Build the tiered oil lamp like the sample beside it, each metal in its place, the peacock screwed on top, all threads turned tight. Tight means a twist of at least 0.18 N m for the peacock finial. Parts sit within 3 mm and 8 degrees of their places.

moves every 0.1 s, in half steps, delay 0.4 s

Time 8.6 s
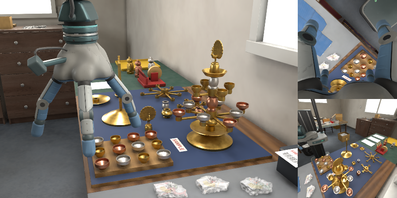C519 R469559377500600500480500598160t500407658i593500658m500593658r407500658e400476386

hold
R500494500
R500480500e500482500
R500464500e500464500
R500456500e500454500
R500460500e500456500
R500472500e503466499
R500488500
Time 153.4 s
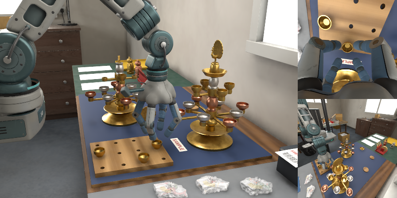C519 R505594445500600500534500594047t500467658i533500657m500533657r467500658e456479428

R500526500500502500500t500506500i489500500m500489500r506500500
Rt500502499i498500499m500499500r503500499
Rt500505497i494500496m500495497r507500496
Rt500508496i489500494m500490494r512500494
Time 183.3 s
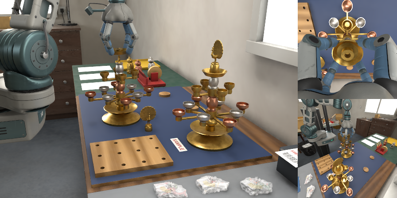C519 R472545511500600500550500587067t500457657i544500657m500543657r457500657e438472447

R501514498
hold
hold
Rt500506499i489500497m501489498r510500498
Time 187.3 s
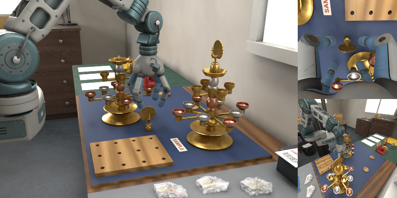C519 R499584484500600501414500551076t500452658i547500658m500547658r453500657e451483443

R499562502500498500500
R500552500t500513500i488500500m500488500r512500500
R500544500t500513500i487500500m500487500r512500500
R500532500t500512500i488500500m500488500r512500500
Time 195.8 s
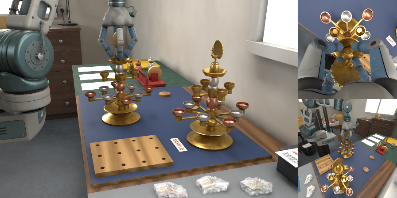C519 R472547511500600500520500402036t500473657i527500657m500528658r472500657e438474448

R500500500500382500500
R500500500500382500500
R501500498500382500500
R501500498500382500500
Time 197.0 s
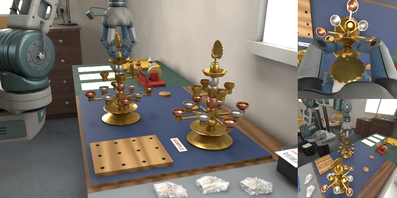C519 R472548511500600501524500597036t500473657i527500657m500528658r472500657e438473448

R500498500500382500500
R498500499500382500500
R500500500500382500500
R500500500500382500500
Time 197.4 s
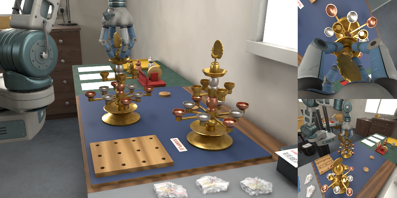C519 R472548511500600500442500581036t500473657i527500657m500528658r472500657e438472448

R501500498500382500500
R500500500500384500500
R500500500501400498500
R500500500501424498500t500505500i495500500m500494500r506500500
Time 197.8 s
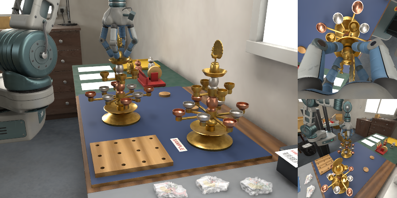C519 R472547511500600500400500508036t500473657i527500657m500528658r472500657e438473448

R500500500500456500500t500511500i488500500m500488500r512500500
Rt500511500m500488500r512500500
Rt500502499i497500498m500496498r504500498
Rt500503497i494500496m500492495r507500495
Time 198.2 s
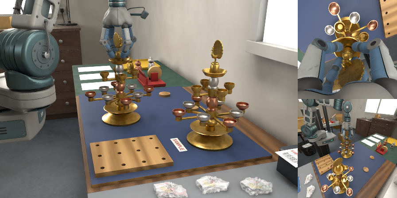C519 R472548511500600500423500436035t500473657i527500657m500528658r473500657e438472448

Rt500506496i490500494m500488493r511500493
R500498500500506500500e498508499
R500498500500536500500m500489495
R500498500500572500500
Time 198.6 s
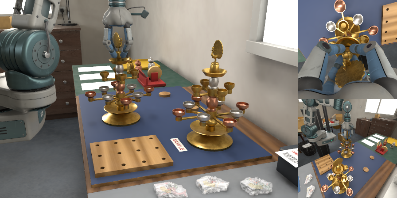C519 R472547511500600500432500427022t500480658i521500658m500521658r479500658e438472448

R500498500500598500500t500506497
R500498500500612500500
R500498500500616500500
R500498500500618500500
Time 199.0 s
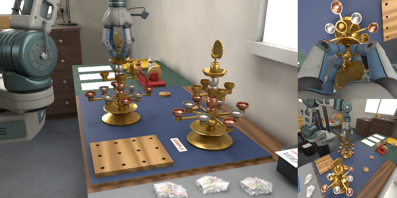C519 R472548511500600500424500434021t500480657i520500657m500520657r480500657e438473448

R500498500500618500500e498508499
R500498500500618500500
R500498500500618500500
R500498500500618500500
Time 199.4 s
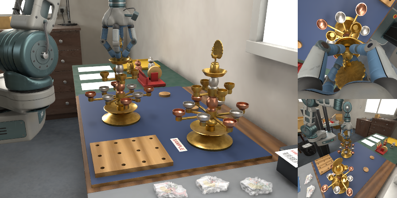C519 R472548511500600500400500506020t500481656i520500657m500520657r480500657e438472448

R500498500500618500500
R500498500500618500500
R500498500500620500500
R500498500500620500500
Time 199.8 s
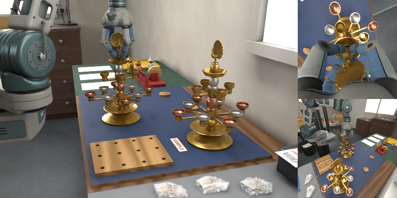C519 R472548511500600500448500585020t500481656i520500657m500520657r480500657e438473448

R500498500500618500500e499508502
R502498501500618500500
R500498500500618500500
R502498501502618501500
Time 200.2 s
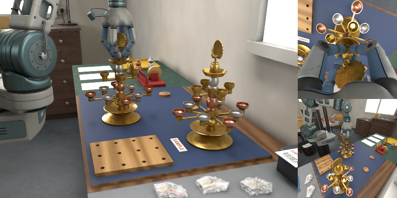C519 R472548511500600500532500595020t500480656i520500657m500520657r480500657e438473448

R500498500502618501500
R500498500500618500500
R500498500500618500500
R500498500500618500500
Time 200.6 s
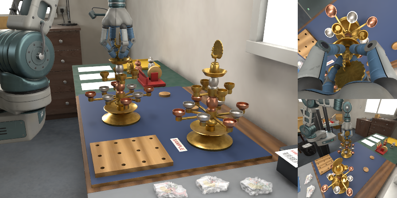C519 R472548511500600500593500538020t500480657i520500657m500520657r480500657e438474448

R500498500500618500500e497508498
R500498500500618500500
R500498500500620500500
R500498500500616500500
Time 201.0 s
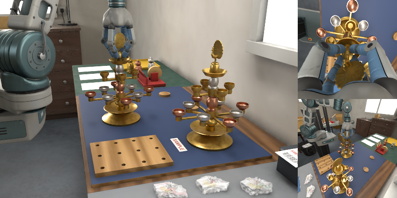C519 R472548511500600500593500464020t500480656i520500657m500520657r480500657e438473448

R500498500500598500500
R500498500501576498500
R500498500500544500500
R500498500500516500500m500488494
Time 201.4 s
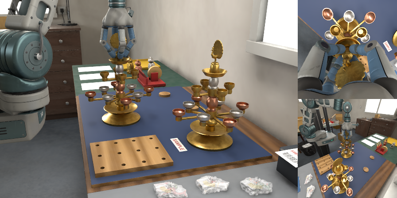C519 R472548511500600500533500406020t500480656i520500656m500520657r480500657e438474448

hold
hold
hold
hold
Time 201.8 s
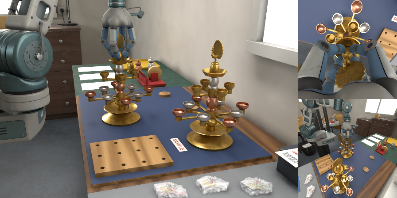C519 R472548511500600500477500403020t500480656i520500657m500520657r480500657e438474448

hold
R500496500
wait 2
Rt500503499i495500498m500494497r505500498
Rt500499500i501500500m500499500r501500500
Rt500498500i502500500m500502500r498500500
Rt500496500i504500500m500504500r496500500
Rt500496500i504500500r496500500
Rm500504500r497500500
Rt500498500i503500500m500503500r497500500
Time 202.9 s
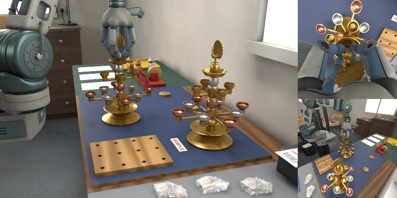C519 R472548511500600500477500403022t500480657i520500657m500521657r479500657e438474448

Rt500498500
R500500500500482500500
R500500500500448500500m500501500
R500500500500416500500t500499501i501500501r499500500
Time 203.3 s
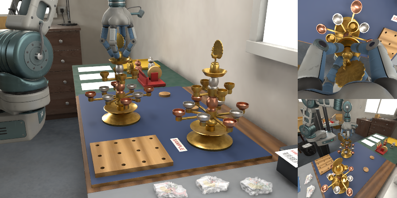C519 R472547511500600500477500403031t500475657i525500657m500525657r475500657e438474448

R500500500500394500500e498504499
R500500500500384500500
R498500499500382500500
R500500500500382500500
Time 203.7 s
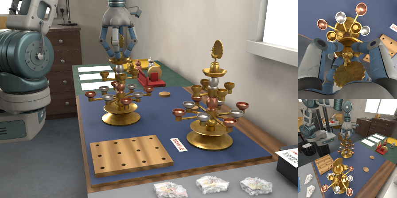C519 R472548511500600500502500400034t500473657i526500657m500527657r474500657e438474448

R500500500500384500500
R501500498500384500500
R500500500500382500500
R500500500500382500500e502504504
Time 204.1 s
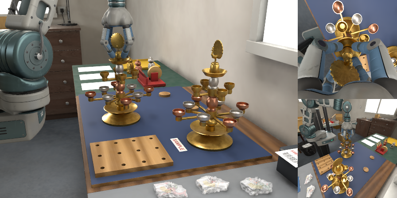C519 R472548511500600500576500435035t500473658i527500658m500527658r473500657e438474448

R500498500500382500500
R500498500500382500500
R500500500500382500500
R500502500498382499500
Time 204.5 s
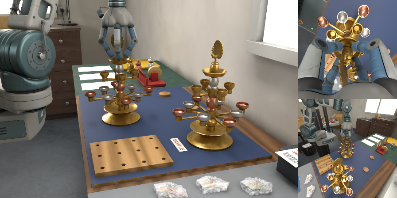C519 R472548511500600501599500514035t500473658i527500658m500527658r473500657e438473447

R500500500498384499500
R500500500500384500500
R500500500500382500500e498504499
R500500500500382500500
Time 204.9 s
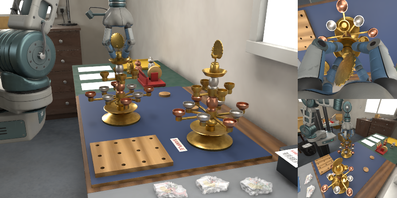C519 R472548511500600501554500584035t500473658i527500658m500527658r473500657e438473447

R498500499500382500500
R500500500500382500500
R500500500500382500500
R500500500500382500500
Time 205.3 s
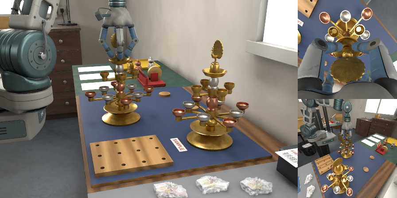C519 R472548511500600500471500596035t500473658i527500658m500527658r473500657e438473448

R500500500500382500500
R500498500501384498500
R500498500501384498500e497504501
R500500500500392500500
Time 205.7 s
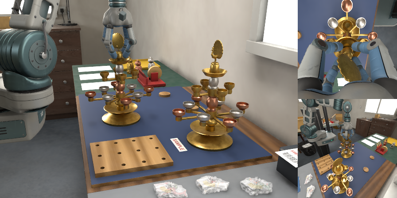C519 R472548511499600500413500550035t500473658i527500658m500527658r473500657e438473448

R500500500500410500500
R500500500500440500500t500513500i487500500m500488500r511500500
R500500500500472500500
Rt500506499i494500499m500492500r508500500
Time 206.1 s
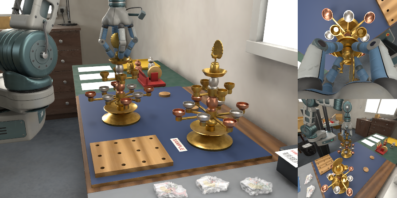C519 R472547511500600500405500468035t500473658i527500658m500527658r473500657e438472448

Rt500502497i496500497m500496497r503500498
Rt500506496i491500494m500491494r507500495
Rt500506497i491500495m500492495r506500496
R500500500501520498500i492500496
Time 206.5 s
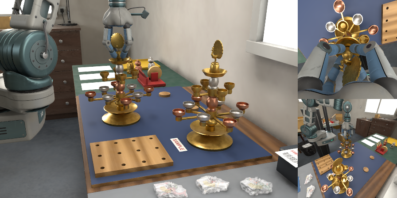C519 R472548511500600500430500429022t500480659i520500659m500521658r479500658e438472448

R500498500501554498500
R500498500500586500500
R500498500500604500500m500492496r507500497
R500498500500614500500t500506497i491500495m500491495r508500496
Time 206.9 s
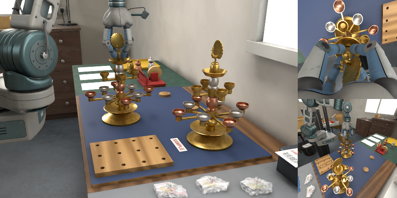C519 R472548511500600500429500430021t500480657i520500657m500520657r480500657e438473448

R500498500500618500500i490500495m500489495r509500496e498508499
R500498500500618500500t500507497i489500495m500489495
R500498500500618500500r509500496
R500498500500618500500
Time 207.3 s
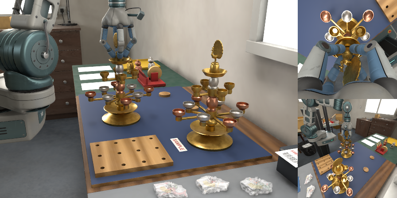C519 R472548511500600500401500486021t500480657i520500657m500520657r480500657e438472448

R500498500500618500500
R500498500500620500500
R500498500500620500500
R500498500500618500500
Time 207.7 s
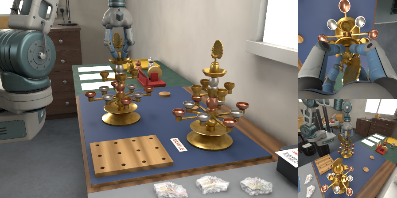C519 R472548511500600500425500566021t500481657i520500657m500520657r480500657e438473448

R502498501502618501500
R502498501502618501500e501506498
R502498501500618500500
R500498500500618500500
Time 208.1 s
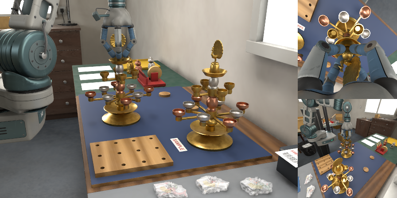C519 R472548511500600500502500600021t500481657i520500657m500520657r480500657e438473448

R502498501500618500500
R500498500500618500500
R500498500500618500500e498506499
R500498500501620498500
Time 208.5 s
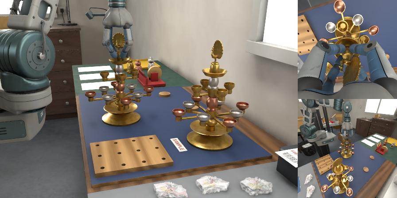C519 R472548511500600500577500564021t500480657i520500657m500520657r480500657e438473448

R500498500501620498500
R500498500500618500500
R500498500500618500500
R500498500500618500500
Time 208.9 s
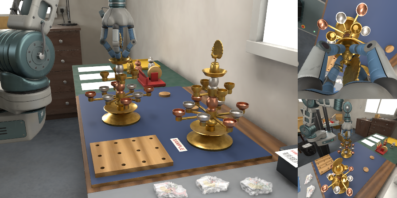C519 R472548511500600500599500483021t500480657i520500657m500520657r480500657e438474448

R500498500501618498500e497506501
R500498500501608498500
R500498500500590500500
R500498500500560500500
